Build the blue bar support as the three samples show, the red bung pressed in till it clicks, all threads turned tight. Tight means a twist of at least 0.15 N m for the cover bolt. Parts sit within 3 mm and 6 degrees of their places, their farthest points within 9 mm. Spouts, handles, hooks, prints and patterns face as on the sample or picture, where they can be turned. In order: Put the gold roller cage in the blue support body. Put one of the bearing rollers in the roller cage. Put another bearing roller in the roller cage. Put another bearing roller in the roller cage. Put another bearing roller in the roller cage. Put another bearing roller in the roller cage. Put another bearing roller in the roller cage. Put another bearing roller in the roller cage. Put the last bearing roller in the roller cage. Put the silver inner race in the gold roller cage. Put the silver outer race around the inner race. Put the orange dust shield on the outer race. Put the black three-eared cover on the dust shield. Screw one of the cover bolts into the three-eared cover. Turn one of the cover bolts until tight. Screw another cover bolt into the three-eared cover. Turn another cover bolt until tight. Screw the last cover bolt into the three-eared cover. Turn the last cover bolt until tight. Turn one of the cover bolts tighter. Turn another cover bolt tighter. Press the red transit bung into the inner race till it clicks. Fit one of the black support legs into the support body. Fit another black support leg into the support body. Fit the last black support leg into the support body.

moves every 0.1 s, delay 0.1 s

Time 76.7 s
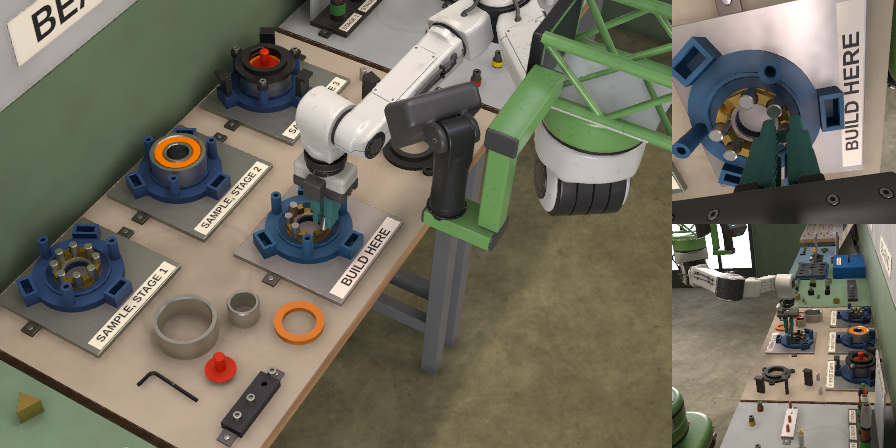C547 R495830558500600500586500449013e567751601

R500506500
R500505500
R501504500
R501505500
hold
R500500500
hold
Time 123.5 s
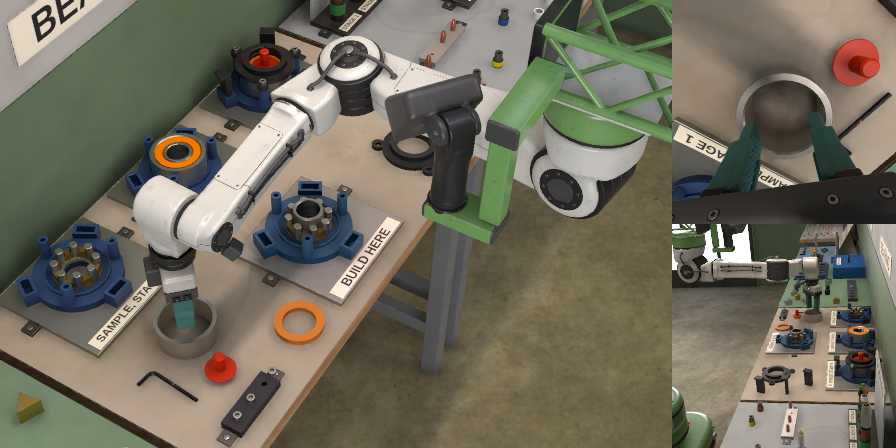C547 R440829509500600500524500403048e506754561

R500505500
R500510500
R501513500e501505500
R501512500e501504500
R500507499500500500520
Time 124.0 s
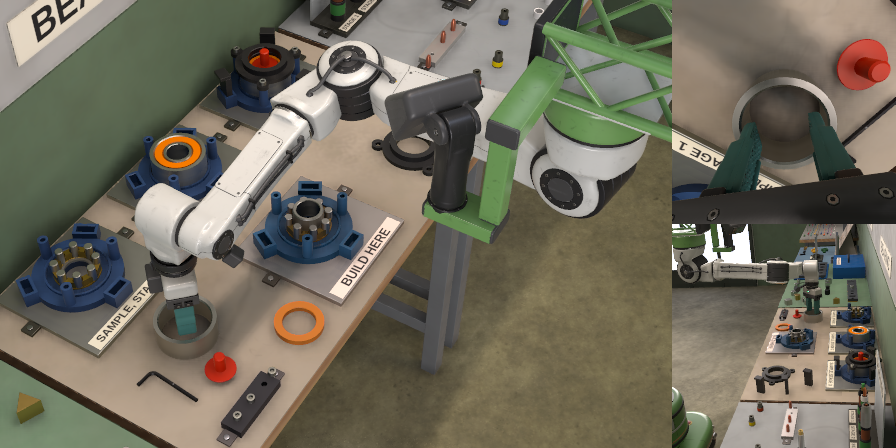C547 R440834509500600500524500403048e505756561

R500504499
R500502500
hold
hold
hold
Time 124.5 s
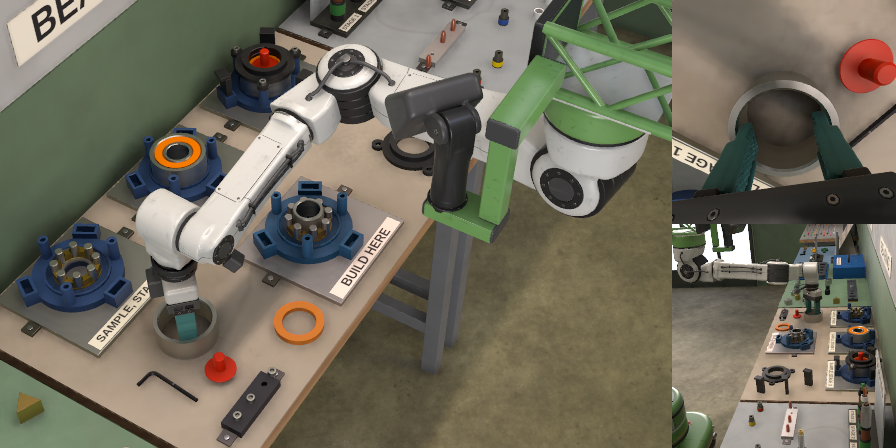C547 R440835508500600500524500403059e505757561

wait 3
R500499500500500500490
R500499500500500500490
R500499500500500500490
R500499500500500500490
hold
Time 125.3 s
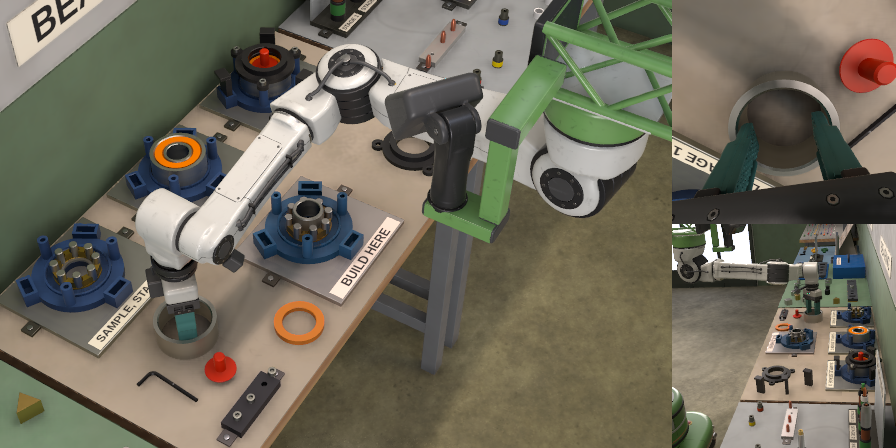C547 R440835508500600500524500403054e505757561

hold
hold
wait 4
R500500500500499500520
R501500500500498500500
hold
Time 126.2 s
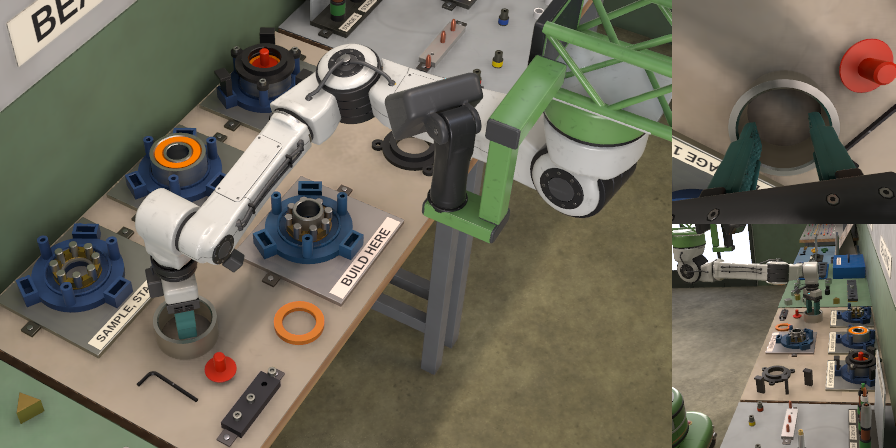C547 R440835509500600500525500403048e505757561

hold
R500500500
hold
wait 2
R500494500
R500487500
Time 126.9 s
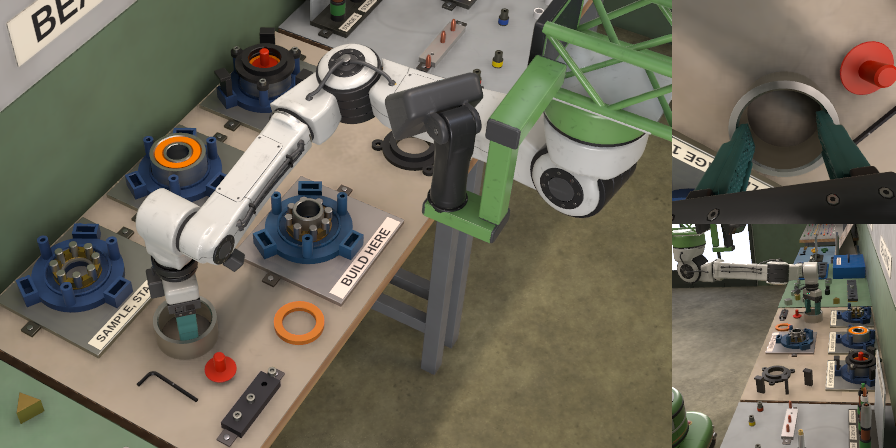C547 R440835508500600500526500403062e505757561

R500473500
R501462501
R503453504
R508451509e510473513
R520461522e521474525
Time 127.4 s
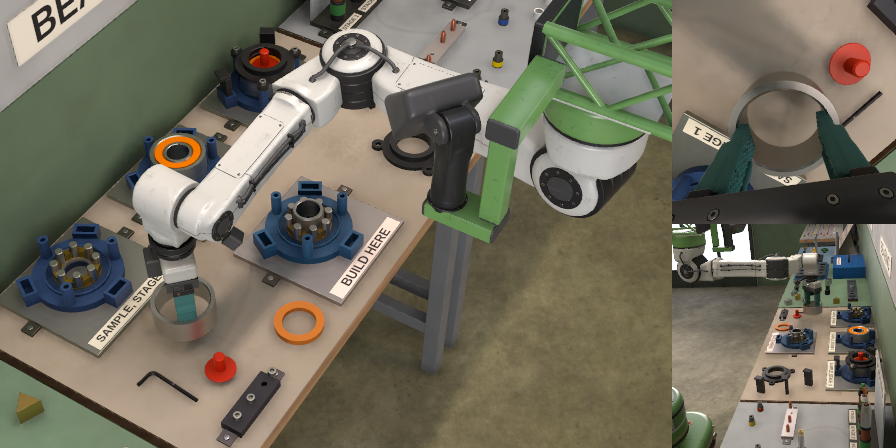C547 R440821509500600500526500403062e507750563

R531474535e531480535
R536484542e539486540
R538489542e542491539
R538493543e545494537
R539496544e547495534
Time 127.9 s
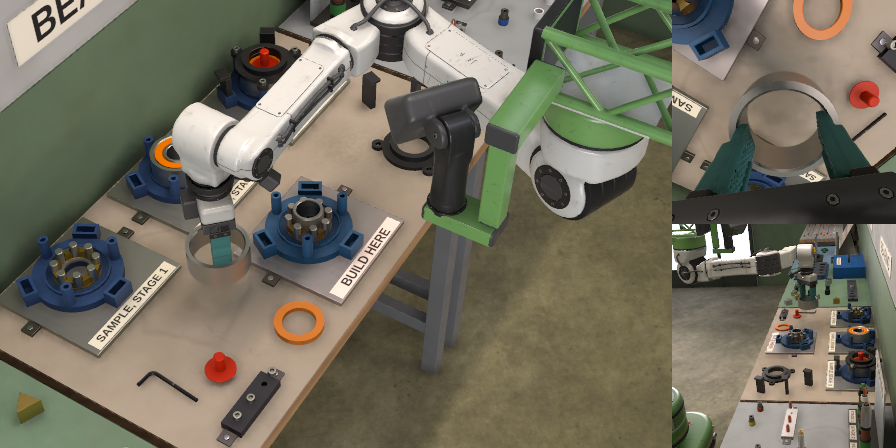C547 R456808526500600500526500403062e523741580

R539499544e549497531
R538501543e549498527
R538504543e549500523
R537507542e549503520
R533512536e544507516
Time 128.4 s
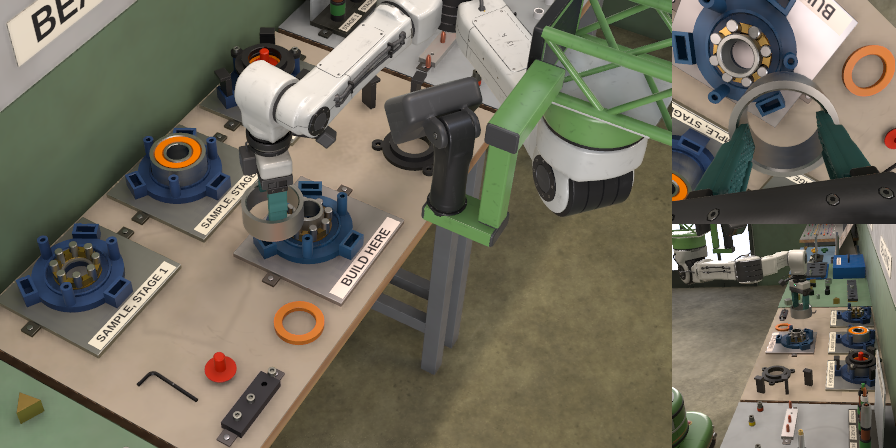C547 R474808547500600500526500403062e548740595

R526514529e535507511
R516514518e521507506
R508511508e510506503
R502505502500499500500e503503501
hold
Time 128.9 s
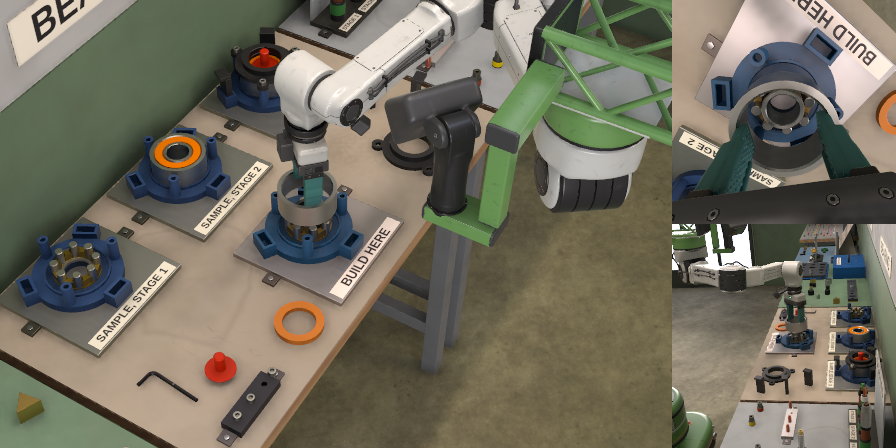C547 R488816562500600500526500403062e564744600

hold
hold
hold
R500500500
R500503500
R500504499
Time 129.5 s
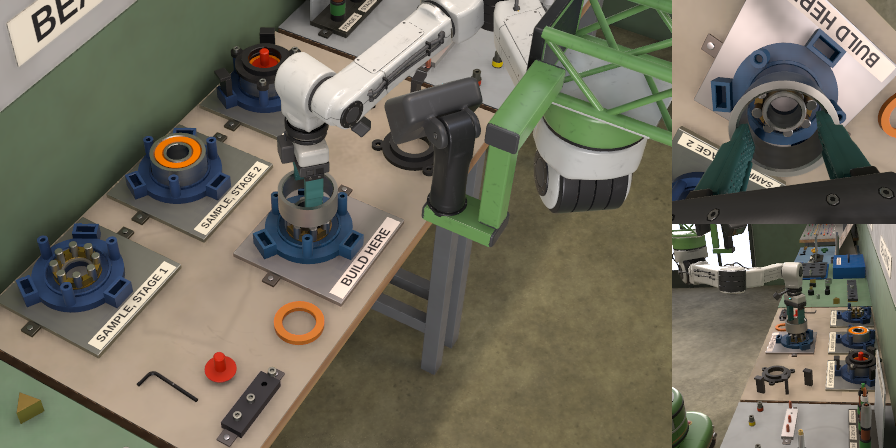C547 R488817562500600500527500404062e564744600

R501504499
R501504499
R500504500
R500503500
R500503500
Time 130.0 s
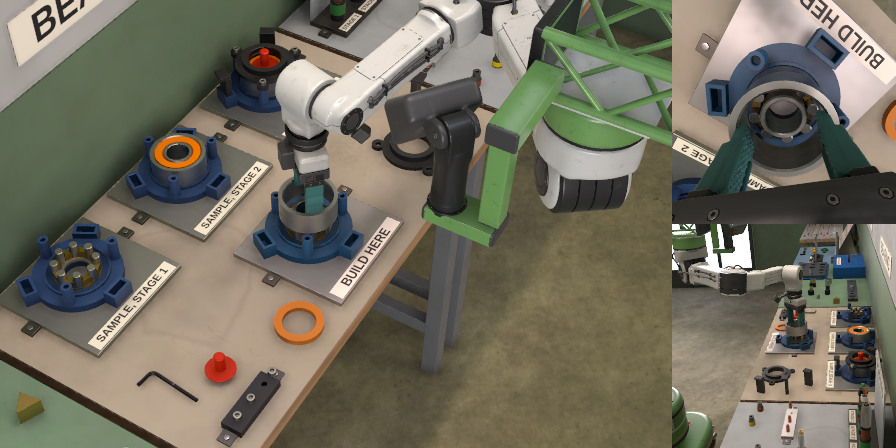C547 R488821562500600500527500404062e564747600

R500504500
R500504500
R500504500
R500503500
R500503499
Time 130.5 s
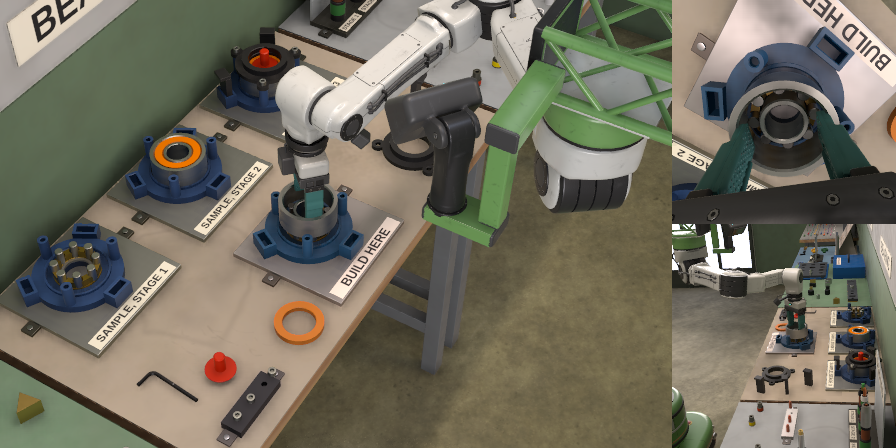C547 R488824562500600500527500404062e564749600

R501504499
R501504500
R500503500
R500503500
R500504500
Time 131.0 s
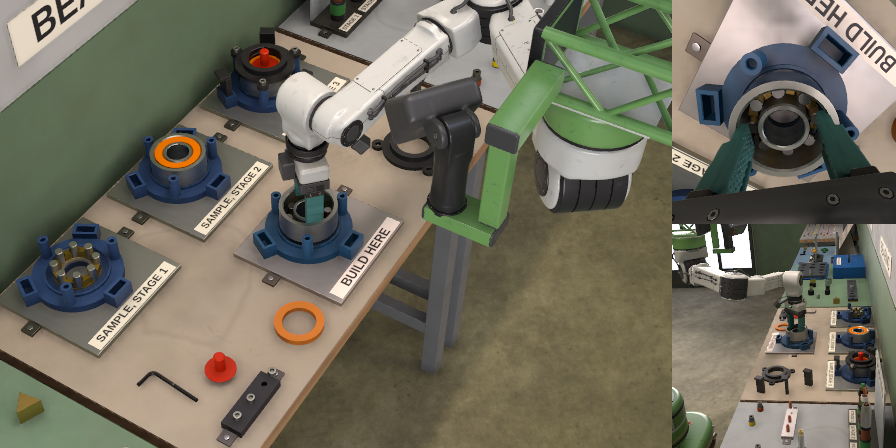C547 R488827562500600500527500404062e563751600

R500504500
R500504500
R500504500
hold
R500502500
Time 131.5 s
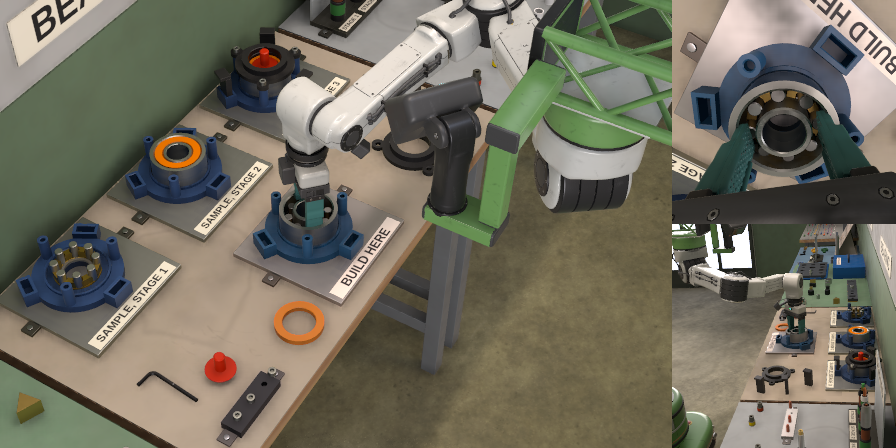C547 R488829562500600500527500404062e563753600

hold
hold
R500501500500500500492
hold
hold
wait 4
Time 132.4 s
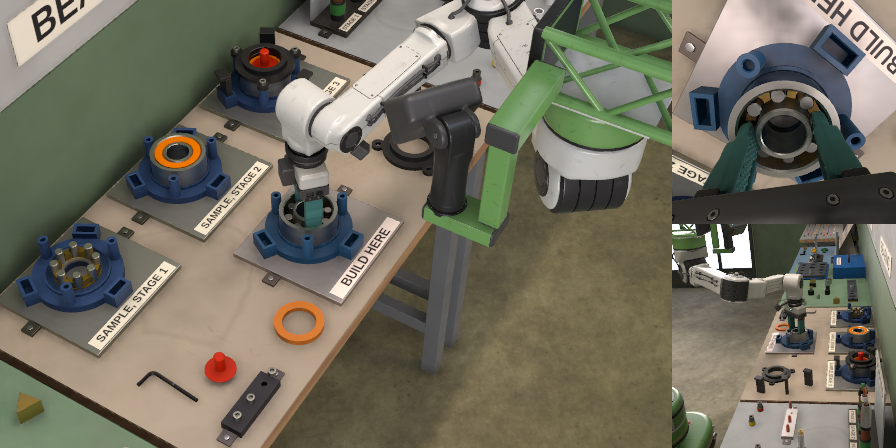C547 R488830562500600500527500404054e563753600

hold
R500495500e500494501
R500490499e501491501
R500482496500499500500e500488500
R500477491500498500538e498484499
R499477476500496500500
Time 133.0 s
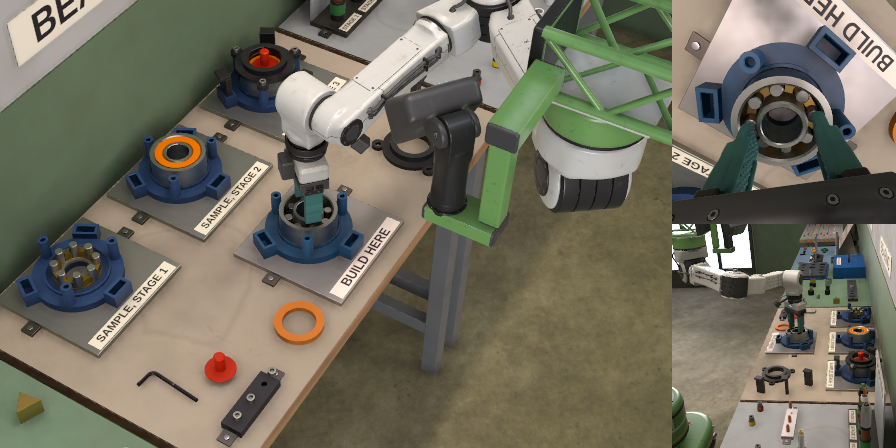C547 R488824561500600500527500404054e563750600

R498482459500495500500
R497490449500495500500
R497498445500494500500
R496505445499494500500e461504485
R496511445499494500500
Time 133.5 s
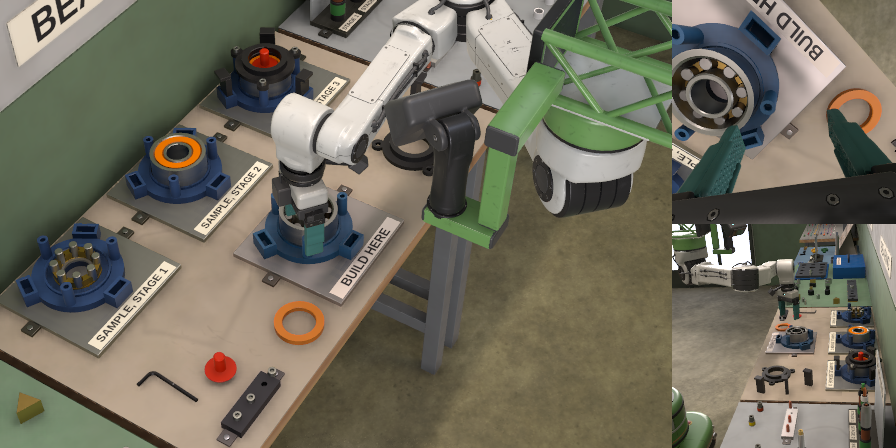C547 R486819538500600500537500407087e551746597

R497518448500494500500
R497525453500494500500
R498530466500494500500
R499532479500495500500
R500525490499495500500
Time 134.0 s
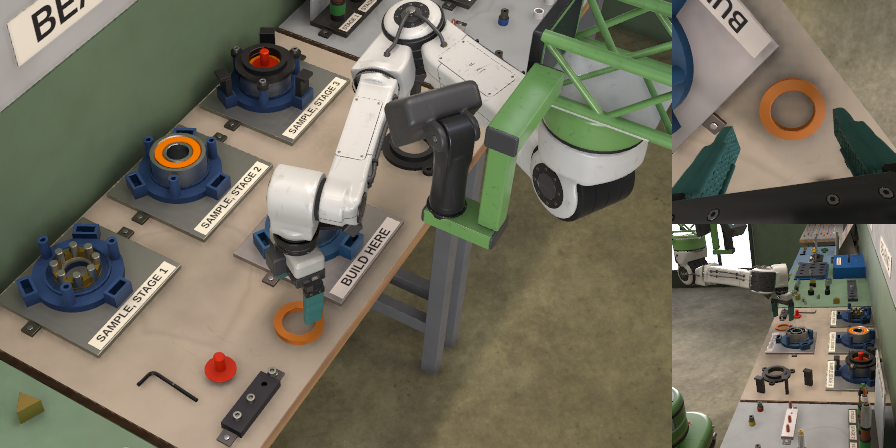C547 R484831515500600501546500411092e531755587

R500516497499496500500e498509497
R500508500e500500500
Re500499500
hold
hold
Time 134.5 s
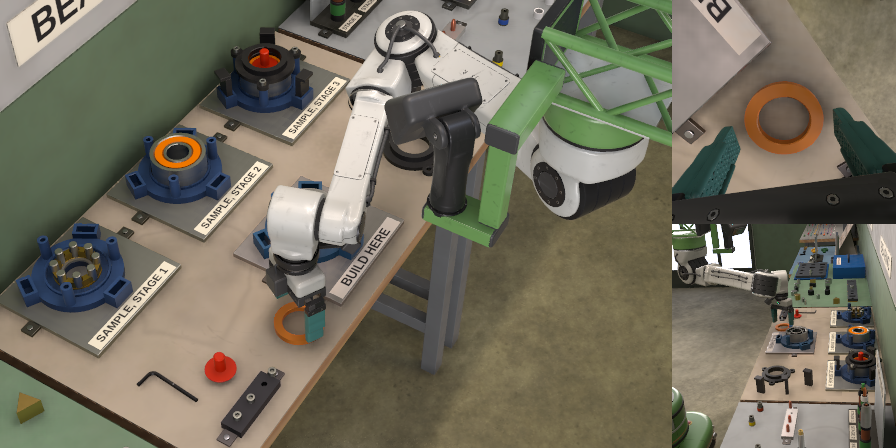C547 R484837513500600500550500413092e529759585

R500502500
R500504500
R500507500
R500510500
R501509500
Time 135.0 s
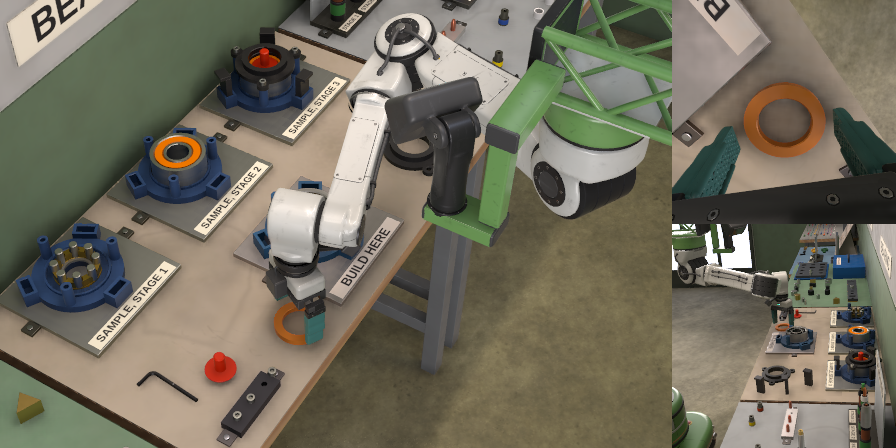C547 R484840513500600500550500413092e529761585

R500506500
hold
R500501500
R501500500500500500485
hold
R500500500
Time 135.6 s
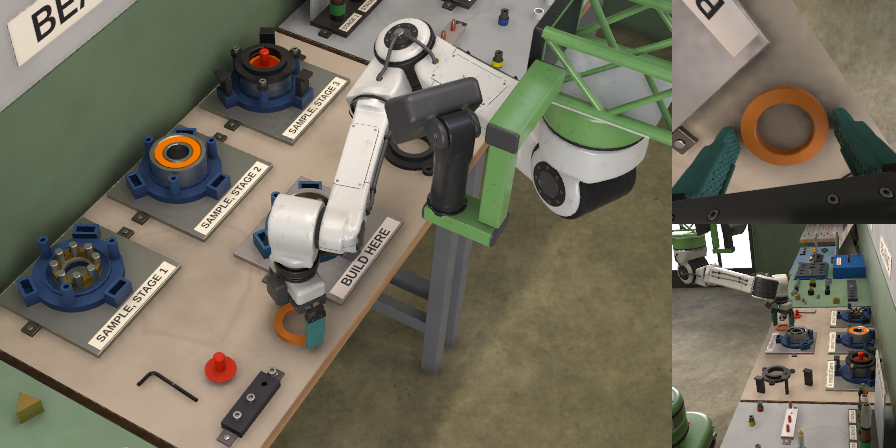C547 R484842513500600500550500413092e529763584

hold
hold
hold
R500500499500500500497
R500500499500500500497
hold
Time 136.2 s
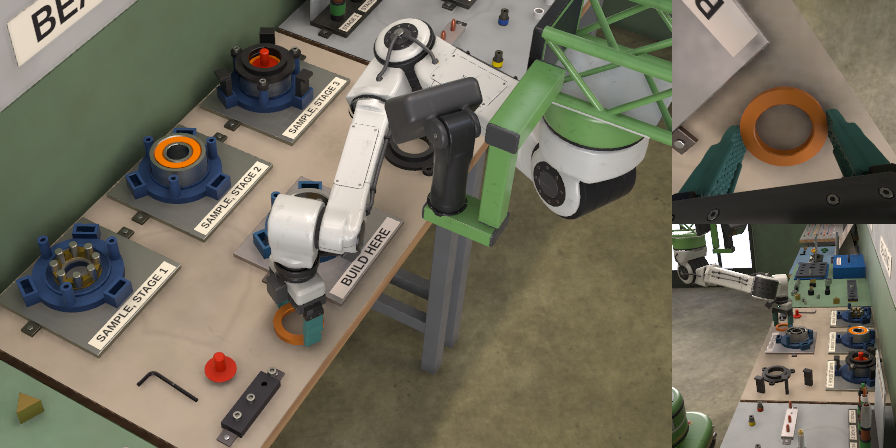C547 R484842513500600500550500413080e529763584

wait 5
R500495500
R500489500
R500477500
R501467503
R502461514e511470510
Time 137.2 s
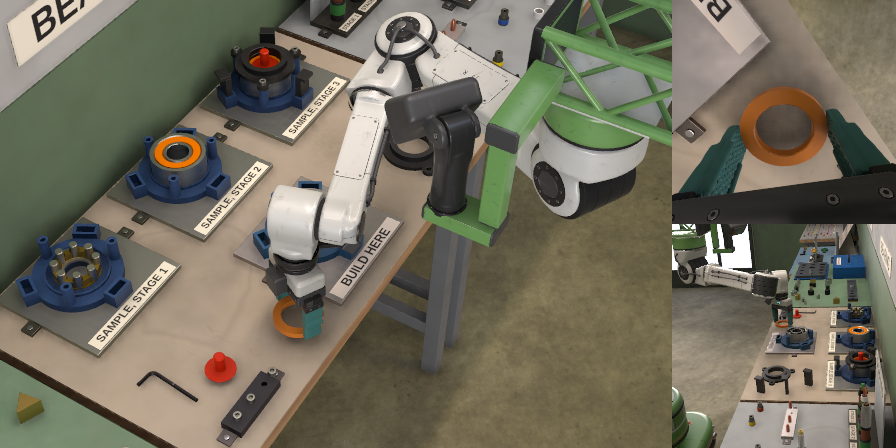C547 R484835513500600500550500413080e529760585

R502461528
R502467541
R503476548
R503485552
R503490553e540489517
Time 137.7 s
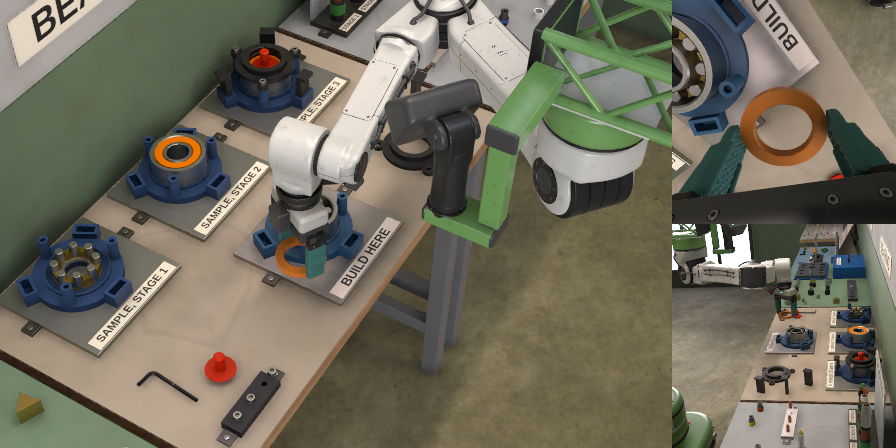C547 R486819532500600499550499413080e542747593

R503496554e536493513
R504502553501500500500e532497510
R503510545e526505508
R502514535e518507505
R501515521
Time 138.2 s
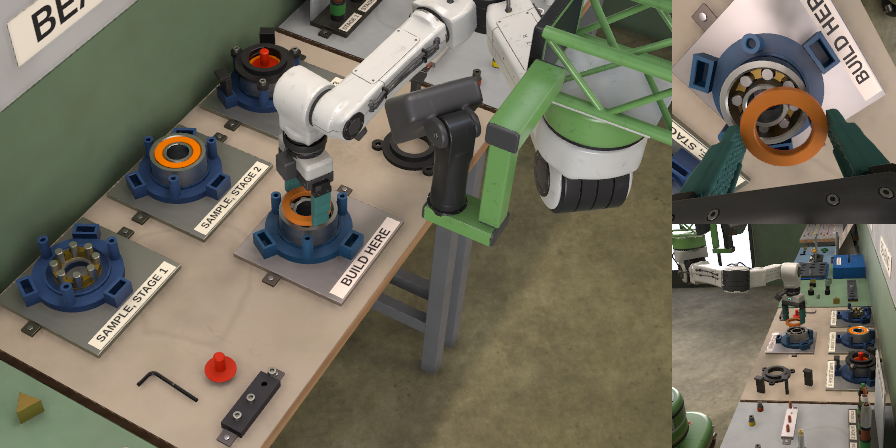C547 R487819556500600500550500414080e560745599

R501512509
R500506502
hold
hold
hold
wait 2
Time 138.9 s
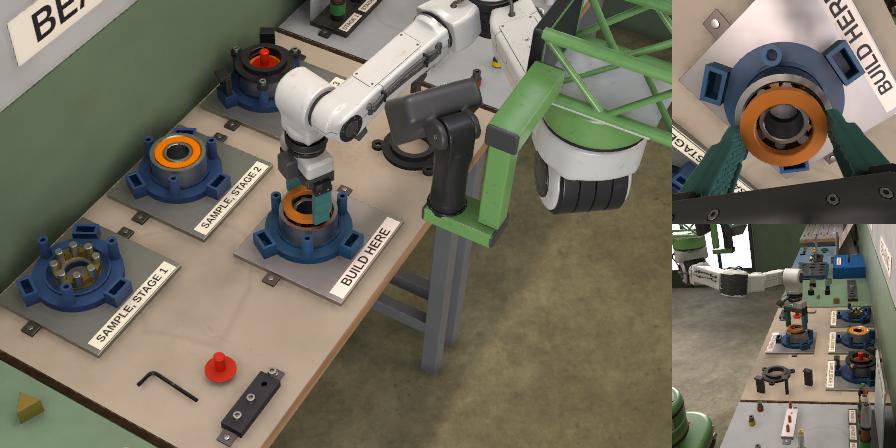C547 R488824562500600500550500413080e563748600

R501502500
R501505500
R500506500
R500505500
R500505500
hold
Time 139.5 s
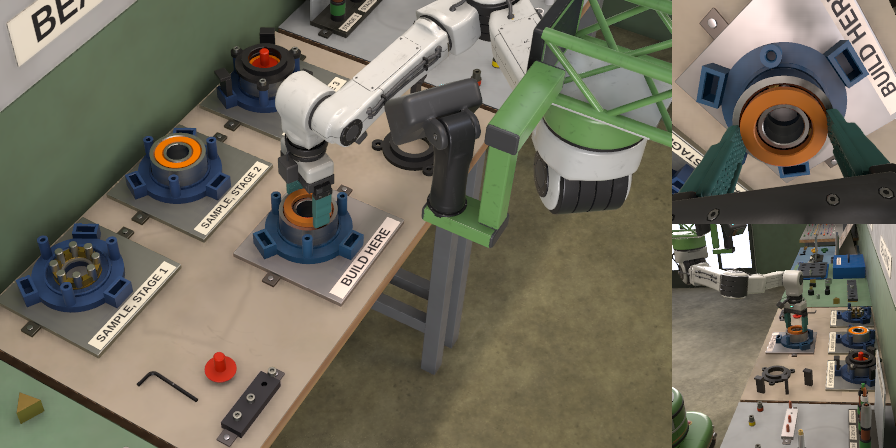C547 R488826562500600500550500414080e563749600

R500503499
hold
hold
R500500500
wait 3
R500500500500500500507
hold
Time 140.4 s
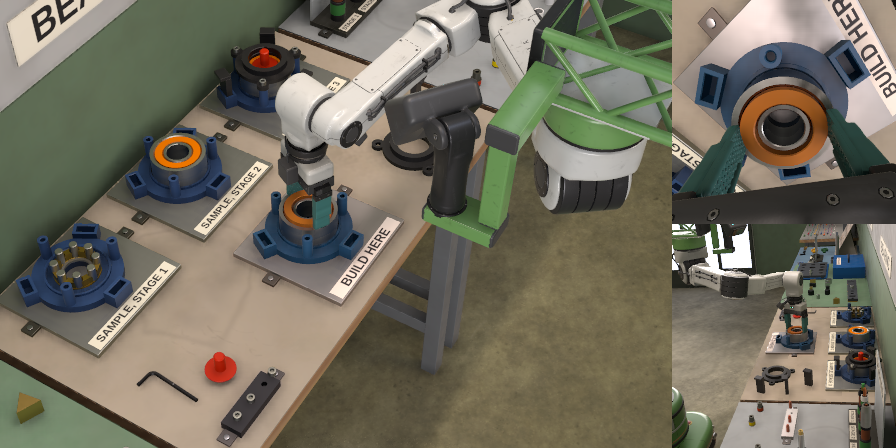C547 R488827562500600500550500413080e563750600

hold
hold
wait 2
R500496500
R500493499500500500470
R501494499
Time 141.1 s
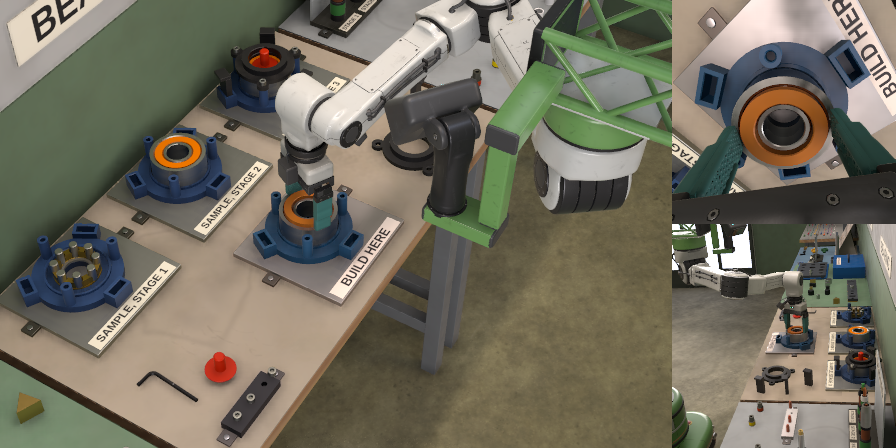C547 R488827562500600500550500413087e563750600

R501496500
hold
hold
hold
hold
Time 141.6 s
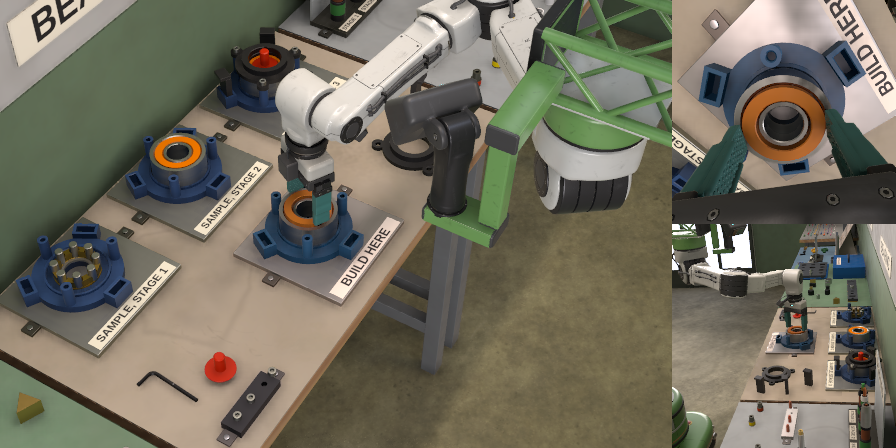C547 R488825562500600500550500413078e563748600

R500501499
R500502499
R500504500
R500505500
R500506500
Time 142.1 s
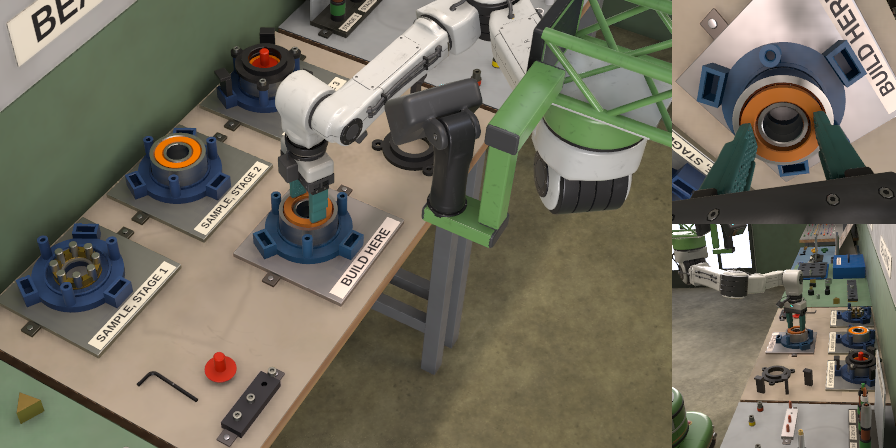C547 R488826562500600500550500413057e563749600

R500507500
R500509500
R500509500
R500507500
hold
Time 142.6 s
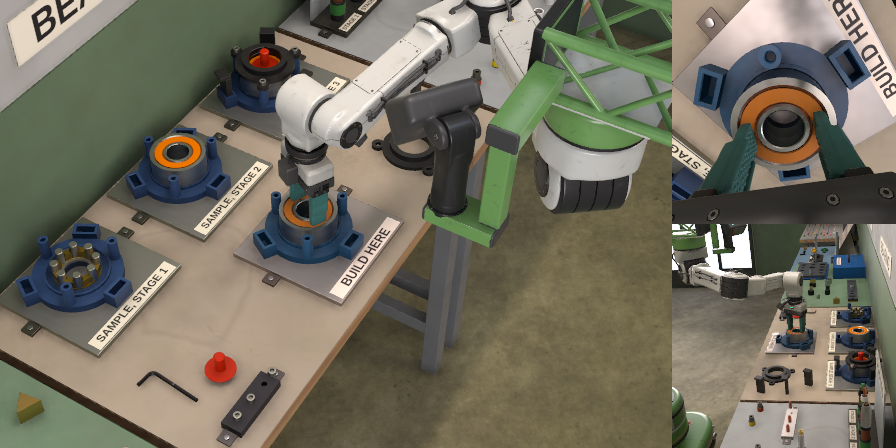C547 R488827562500600500550500413057e563751600

hold
R500502500
R501495501
R507485508
R515478517500500500537
R525481528e537482505
R533490537e545487504
